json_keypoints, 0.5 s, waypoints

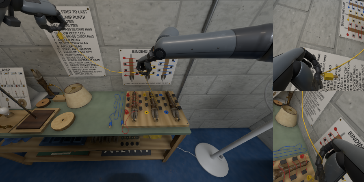R 602 -42 1018, 0 0 -100, 78 63 0, 0, tips 16 40 107, 24 49 108, 6 45 63, -14 43 56. L 622 349 1236, 62 28 -73, -68 66 -32, 0, tips 17 -40 108, 24 -50 109, 6 -45 63, -14 -43 56. Base. Head 0 40. Camera 135 0 1286, 77 0 -64, 0 -100 0
{"right": {"points": [602.2, -42.7, 1138.5, 594.7, -48.5, 1018.4, 610.2, -35.8, 1018.5], "thumb": [16.0, 40.4, 106.9], "index": [24.1, 49.0, 108.1], "middle": [5.6, 45.0, 63.3], "ring": [-13.6, 42.8, 56.1]}, "left": {"points": [547.5, 315.2, 1323.7, 614.8, 355.4, 1232.3, 628.4, 342.2, 1238.7], "thumb": [16.6, -39.8, 107.8], "index": [24.1, -49.7, 109.1], "middle": [5.6, -45.1, 63.3], "ring": [-13.6, -43.0, 56.4]}, "base": [0.0, 0.0, 0.000], "head": [-0.001, 0.697]}

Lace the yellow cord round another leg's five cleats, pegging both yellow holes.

{"right": {"points": [602.4, -42.8, 1138.2, 595.0, -48.7, 1018.1, 610.5, -36.1, 1018.2], "thumb": [17.8, 46.2, 104.3], "index": [23.3, 43.4, 104.5], "middle": [5.6, 45.0, 63.2], "ring": [-13.4, 42.1, 56.5]}, "left": {"points": [547.5, 315.0, 1323.8, 614.8, 355.2, 1232.4, 628.4, 342.0, 1238.9], "thumb": [18.0, -47.2, 104.0], "index": [23.2, -43.0, 104.3], "middle": [5.6, -45.1, 63.2], "ring": [-13.4, -43.0, 56.3]}, "base": [0.1, 0.0, 0.000]}
